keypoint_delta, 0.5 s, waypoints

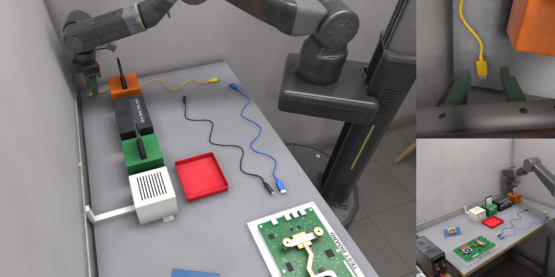R -404 643 876, -10 99 3, 53 8 -84, 42. Base. Camera 684, 0 72 70, 100 1 0

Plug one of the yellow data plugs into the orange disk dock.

R500526499521503467479497534
